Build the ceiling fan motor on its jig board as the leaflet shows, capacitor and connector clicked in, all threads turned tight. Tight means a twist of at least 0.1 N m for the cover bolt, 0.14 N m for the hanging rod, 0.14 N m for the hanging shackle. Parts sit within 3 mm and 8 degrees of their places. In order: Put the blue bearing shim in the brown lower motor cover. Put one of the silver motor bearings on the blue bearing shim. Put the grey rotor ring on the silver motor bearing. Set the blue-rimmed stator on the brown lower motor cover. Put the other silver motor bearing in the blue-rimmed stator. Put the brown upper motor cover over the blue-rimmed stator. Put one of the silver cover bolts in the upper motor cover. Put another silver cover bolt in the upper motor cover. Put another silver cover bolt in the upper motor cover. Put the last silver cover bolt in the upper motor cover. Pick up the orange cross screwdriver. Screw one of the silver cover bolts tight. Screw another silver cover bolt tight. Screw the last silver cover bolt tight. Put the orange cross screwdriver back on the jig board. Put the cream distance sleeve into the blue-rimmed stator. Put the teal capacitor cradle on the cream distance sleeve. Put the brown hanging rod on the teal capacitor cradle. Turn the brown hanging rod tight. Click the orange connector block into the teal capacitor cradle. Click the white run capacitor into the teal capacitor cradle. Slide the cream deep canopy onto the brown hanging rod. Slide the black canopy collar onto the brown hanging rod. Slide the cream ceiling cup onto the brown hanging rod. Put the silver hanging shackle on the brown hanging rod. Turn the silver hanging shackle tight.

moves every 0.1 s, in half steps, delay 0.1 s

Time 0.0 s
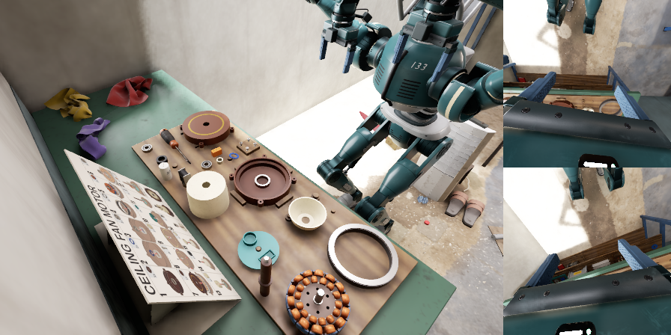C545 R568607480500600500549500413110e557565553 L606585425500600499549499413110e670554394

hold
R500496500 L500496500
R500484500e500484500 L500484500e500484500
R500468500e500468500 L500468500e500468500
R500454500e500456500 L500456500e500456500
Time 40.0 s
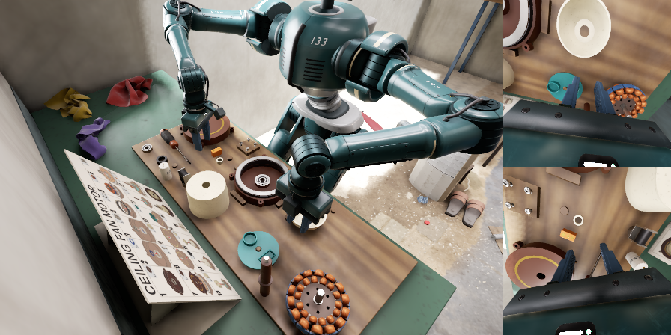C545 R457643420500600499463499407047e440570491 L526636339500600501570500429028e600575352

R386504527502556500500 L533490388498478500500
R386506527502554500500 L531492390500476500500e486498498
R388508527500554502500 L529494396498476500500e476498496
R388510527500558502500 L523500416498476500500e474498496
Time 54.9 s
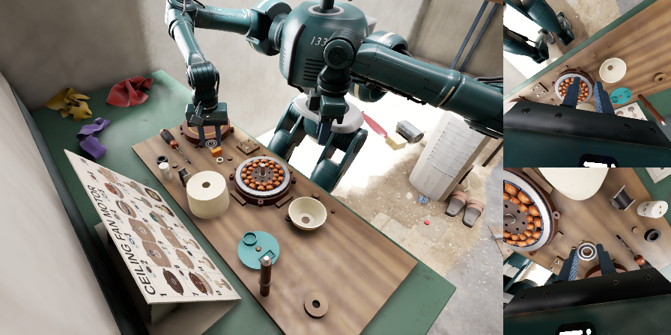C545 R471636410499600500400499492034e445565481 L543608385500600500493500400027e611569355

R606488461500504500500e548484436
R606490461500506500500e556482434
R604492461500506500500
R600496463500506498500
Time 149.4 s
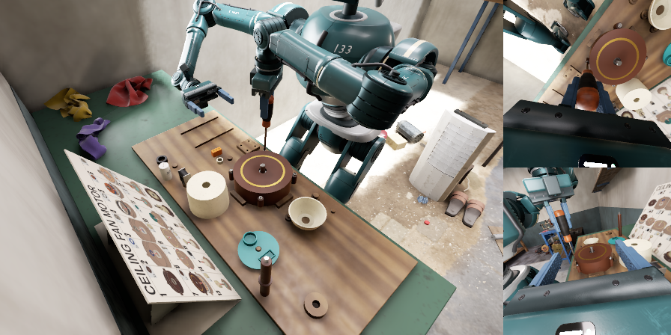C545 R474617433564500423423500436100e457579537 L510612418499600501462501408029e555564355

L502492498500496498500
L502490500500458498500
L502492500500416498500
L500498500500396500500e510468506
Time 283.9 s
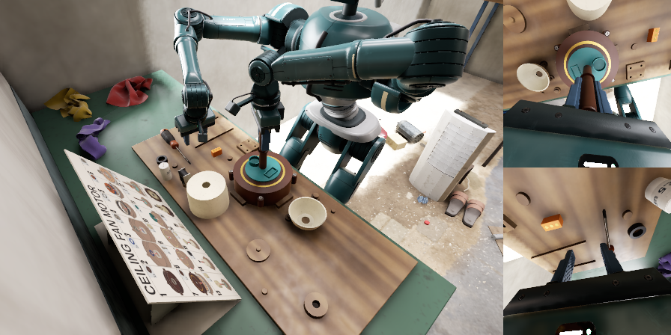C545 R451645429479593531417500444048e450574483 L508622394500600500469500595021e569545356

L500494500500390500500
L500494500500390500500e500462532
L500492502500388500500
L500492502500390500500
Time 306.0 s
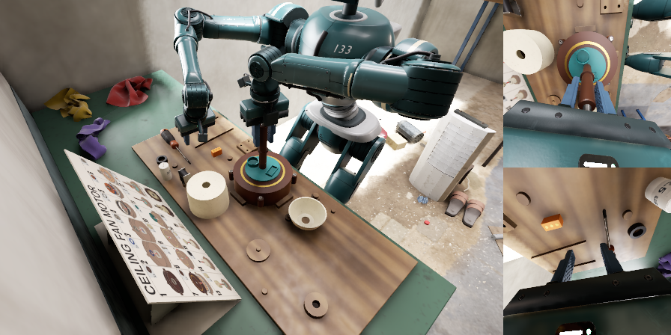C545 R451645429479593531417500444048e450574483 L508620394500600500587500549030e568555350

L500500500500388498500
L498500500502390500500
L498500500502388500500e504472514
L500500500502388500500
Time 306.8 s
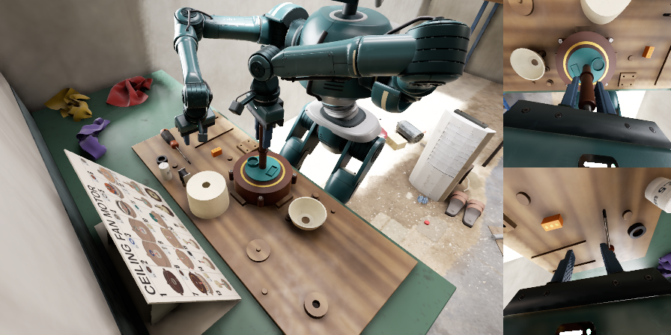C545 R451645429479593531417500444048e450574483 L507620395500600500447500585030e570544356

L500500500502390498500e500466528
L500500500502390498500
L500498500502390500500
L500500500500388500500
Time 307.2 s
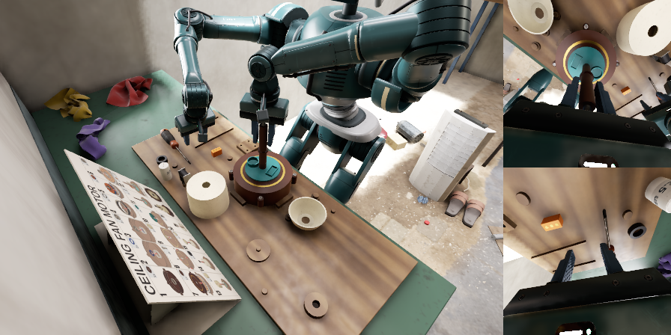C545 R451646429479593531417500444048e450574483 L508620394500600500402500521030e570537361

L500500500500388500500
L498500500502388500500
L500498500502396500500
L500498500502432500500
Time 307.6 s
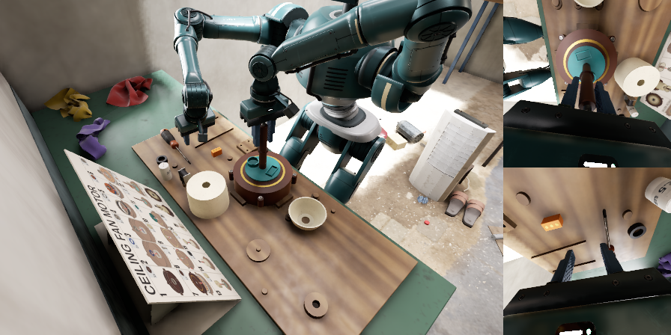C545 R451645429479593531417500444048e450574483 L507620394500600500417500444030e570530368

hold
hold
L500502500500500500487
hold
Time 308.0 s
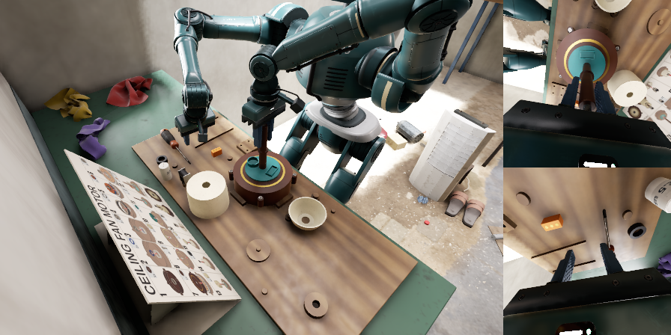C545 R451645429479593531417500444048e450574483 L508620394500600500430500428029e570528371

hold
hold
L498500498498508500500
L500500500498546500495
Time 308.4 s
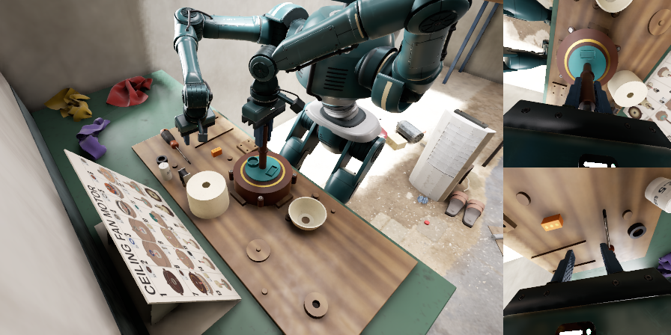C545 R451645429479593531417500444048e450574483 L508620395500600500430500428022e570528371

L500500498498586502500
L500500498498606502500
L498500498498610502500
L498500500498610502500e500528472
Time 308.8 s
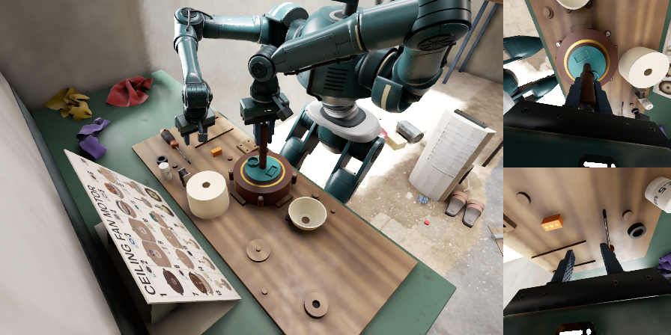C545 R451645429479593531417500444048e450574483 L508620395501600500402501481022e570533366

L498500498498612502500
L498500498498612504500
L498500498500612504500
L500500500500612504500
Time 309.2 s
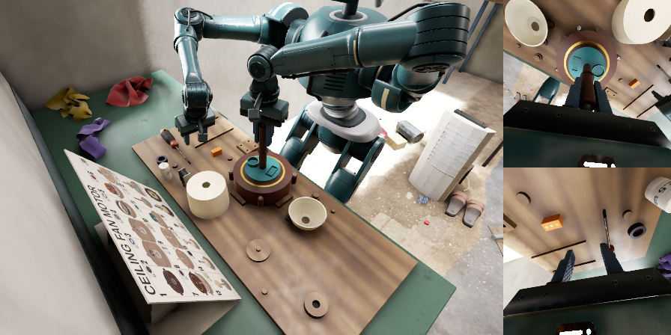C545 R451645429479593531417500444048e450574483 L508620394501600500418501558022e570540360

L500500500500612502500
L500500502500612502500e500526482
L500500500500610502500
L500502500500612502500
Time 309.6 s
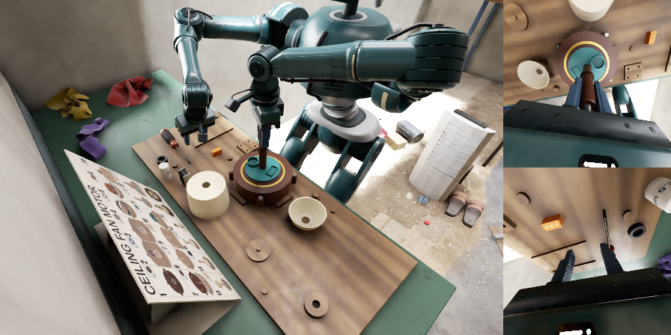C545 R451645429479593531417500444048e450574483 L508620394500600500485500599022e569546355

L500502500500612502500
L500502500500612500500e498524488
L500502500500612500500
L500502500498612500500
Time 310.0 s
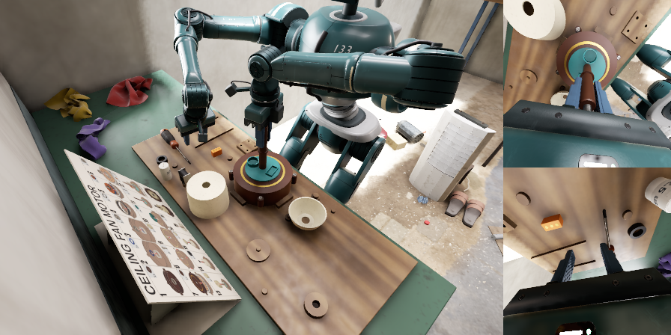C545 R451646429479593531417500444048e450574483 L508620394500600500561500579022e569552352

L500502500498612502500
L500502500500612502500e498522490
L500502500500612500500
L500502500498612500500
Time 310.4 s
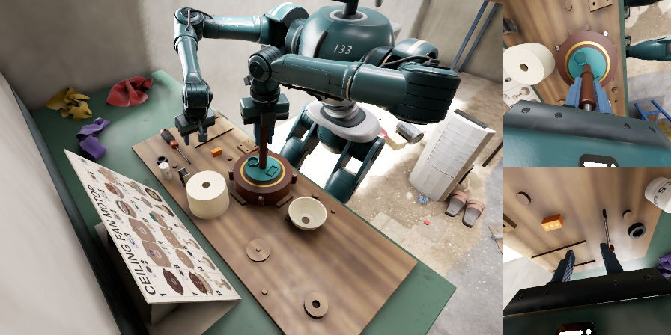C545 R451645429479593531417500444048e450574483 L508620395500600500599500510022e568557349

L500502500498612502500
L500502498500612502500e500518494
L500502498500610500500
L500502500498612500500
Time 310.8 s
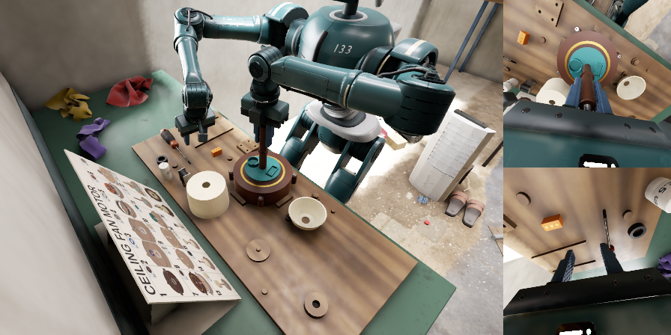C545 R451646429479593531417500444048e450574483 L508620394500600500576500436022e567561348

L500502500498612502500
L500502500500612502500
L500502498500606500500e500512496
L500502500500568500500
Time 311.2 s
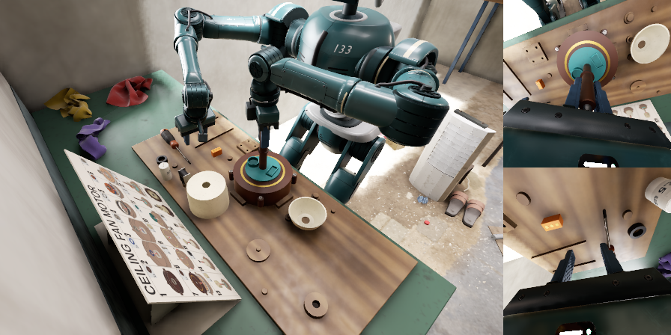C545 R451645429479593531417500444048e450574483 L508620394500600500506500400022e567566347

hold
hold
L500502500500500500500
L500502500500500500510
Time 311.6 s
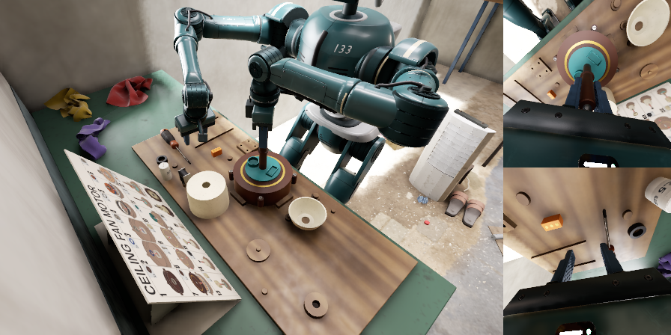C545 R451645429479593531417500444048e450574483 L508620394500600500487500401022e567566347

L500502500500500500508
L500500500
hold
L500498500500492500500
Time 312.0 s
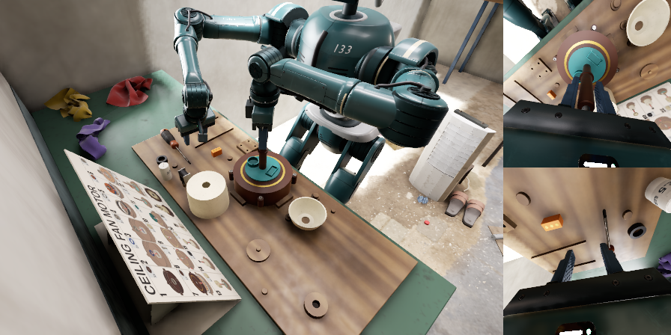C545 R451645429479593531417500444048e450574483 L508620394500600500486500401030e567566347

L500500500500456500500
L500500500500414500500
L500500500500392500500
L500500500500390500500e504476506
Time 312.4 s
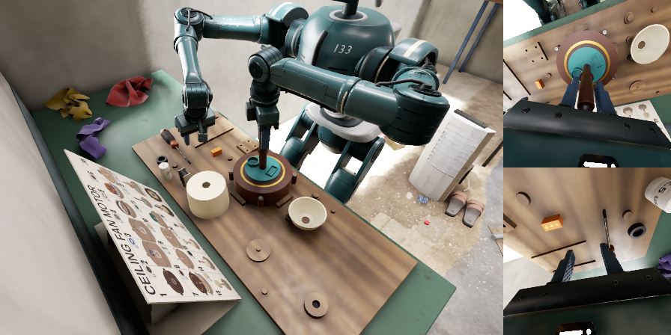C545 R451645429479593531417500444048e450574483 L508620394500600500527500404030e567565347

L500500500502388500500
L500500500502388500500
L500500500502388500500
L498500500500388500500e502476508
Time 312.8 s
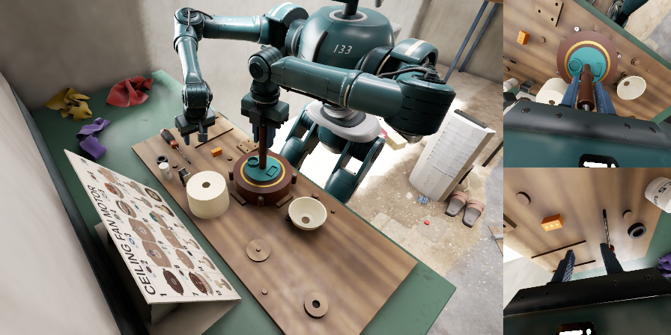C545 R451645429479593531417500444048e450574483 L508620394500600500588500453030e568561348

L500500502500390500500
L500498500502388500500
L500500500502388500500
L500500500502388500500e504474510
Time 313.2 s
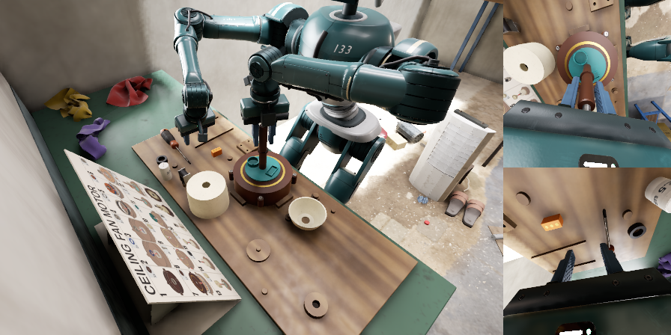C545 R451645429479593531417500444048e450574483 L508620394500600500595500530030e568557349

L500500502502388500500
L500500500500390498500
L500500500500390498500e500474514
L498500500502388500500
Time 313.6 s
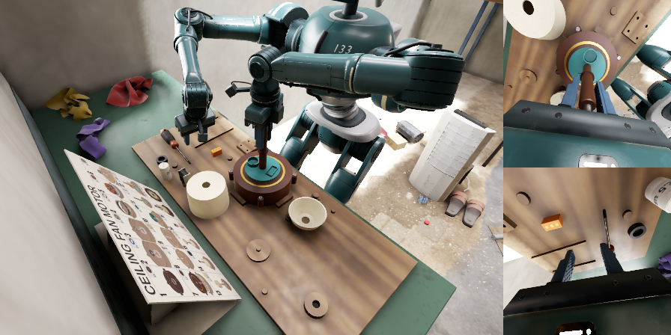C545 R451645429479593531417500444048e450574483 L508620394501600500544500590030e569552351

L500498500502388500500
L500500500502388500500e504470518
L500500500500388500500
L500500502500388500500
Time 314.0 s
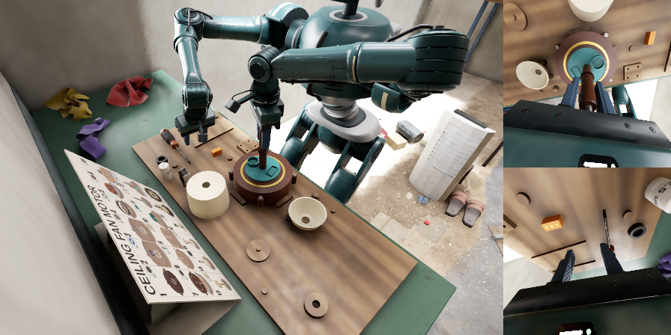C545 R451646429479593531417500444048e450574483 L508620394500600500466500594030e570547354

L500500500502386500500
L498500500502388500500e500466524
L500500500502388498500
L500498500502390498500
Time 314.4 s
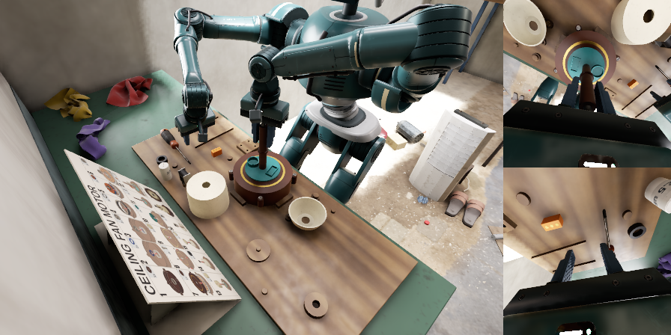C545 R451645429479593531417500444048e450574483 L508620394500600500408500540030e570540359

L500500500502388500500
L498500500500388500500
L500500502500388500500e498462544
L500498500502396500500
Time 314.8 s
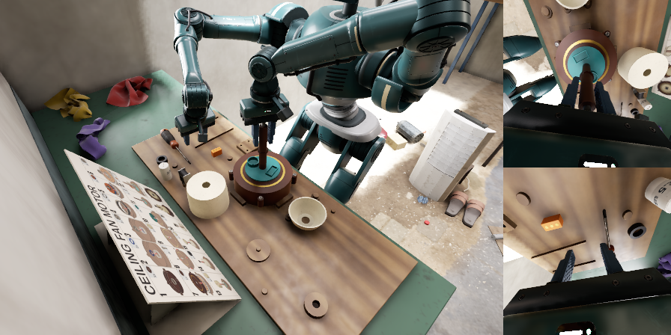C545 R451645429479593531417500444048e450574483 L507620394500600500408500461030e570533365

L500498500502432500500
hold
hold
L500500500500500500487
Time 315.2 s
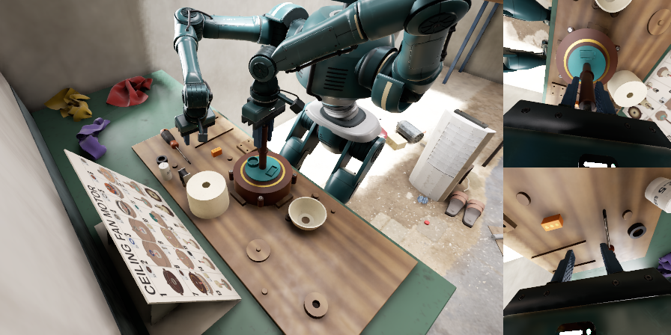C545 R451645429479593531417500444048e450574483 L507620394500600500431500428030e570529371

hold
hold
hold
L500500498500508500500
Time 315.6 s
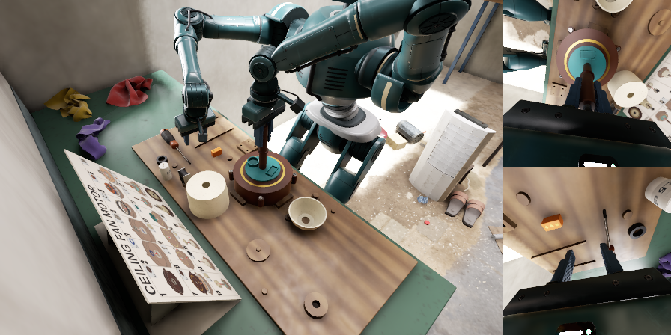C545 R451645429479593531417500444048e450574483 L508620395500600500431500428022e570529371

L500500500498546500500
L500500500498586502500
L500500498498608502500
L498500498498610502500
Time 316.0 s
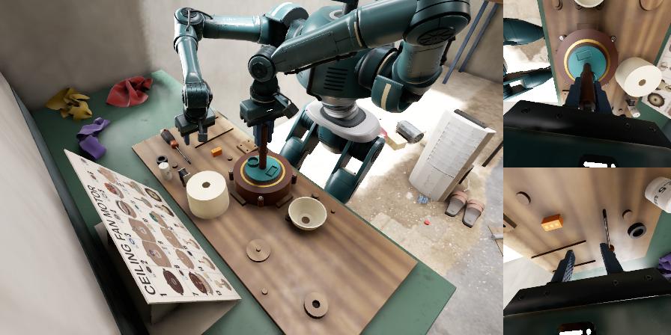C545 R451645429479593531417500444048e450574483 L508620395500600500408501462022e570532367

L498502498498612502500
L498502498498612502500
L498502498498612504500
L498502500500612504500e502526478
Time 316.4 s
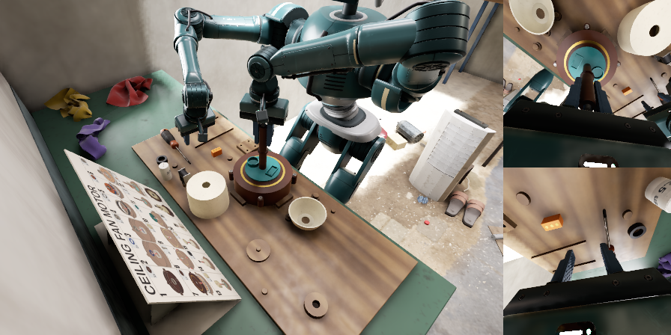C545 R451645429479593531417500444048e450574483 L508620394501600500408501540022e569539360

L498502500500612502500
L498502500500612502500
L500502500500612502500
L500502500500612502500
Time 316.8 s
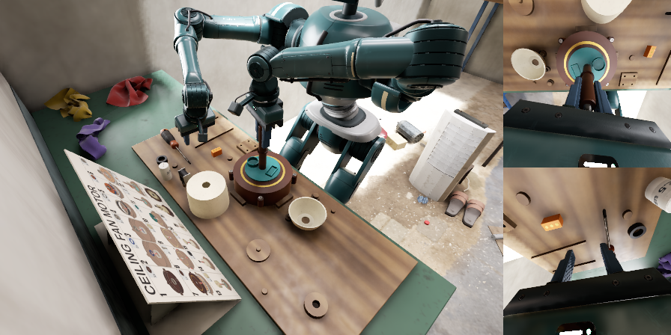C545 R451645429479593531417500444048e450574483 L507620394501600500466501594021e569545356

L500502500500612502500
L500502500500612500500e500524486
L500502500500610500500
L500502500500610500500
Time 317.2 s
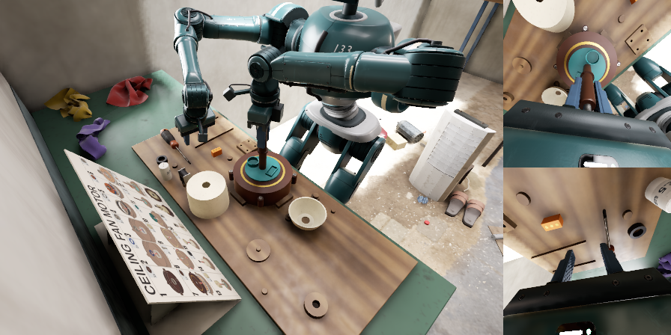C545 R451645429479593531417500444048e450574483 L507620394500600500544500590021e569551352

L500502500498612500500
L500502500498612502500e498520492
L500502500498612502500
L500502498498612500500
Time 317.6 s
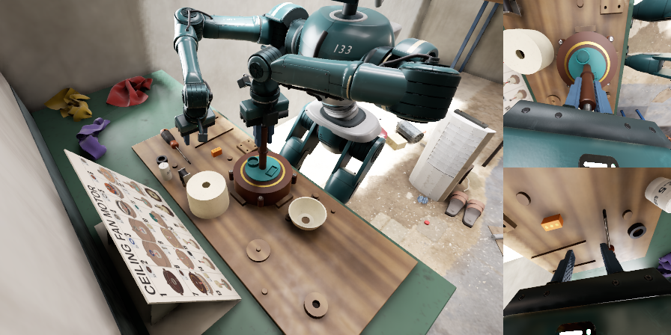C545 R451645429479593531417500444048e450574483 L508620395500600500595500530021e568556350

L500502498498612500500
L500502498498612502500e498518494
L500502500498612502500
L500502500500612502500
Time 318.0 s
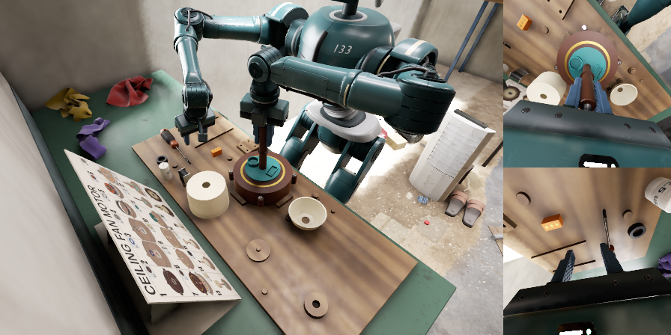C545 R451645429479593531417500444048e450574483 L508620394500600500588500452021e567561348

L500502500500612500500
L500502500500612500500e498514496
L500502500498612502500
L500502500498604502500
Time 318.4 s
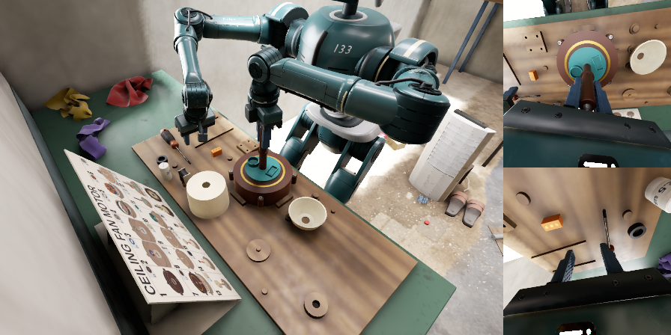C545 R451645429479593531417500444048e450574483 L508620394500600500526500403021e567565347

L500502500500566500500
L500502500500526500500
hold
hold
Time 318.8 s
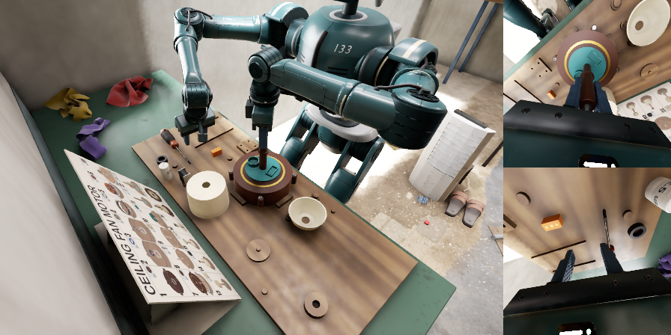C545 R451645429479593531417500444048e450574483 L508620394500600500486500401021e566567347

L500502500500500500510
L500502500500500500509
hold
hold
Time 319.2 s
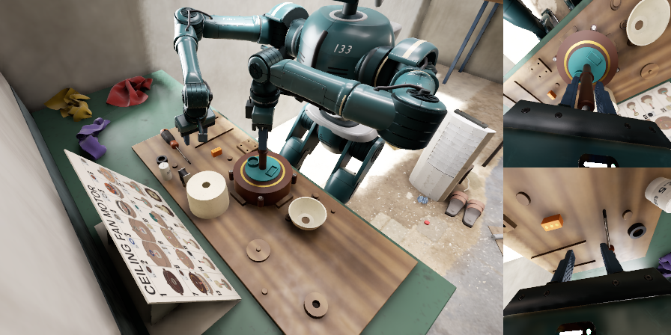C545 R451646429479593531417500444048e450574483 L508620394500600500486500401030e566567347

L500498500500492500500
L500498500500454500500
L500500500500416500500e504480504
L500500500500396500500
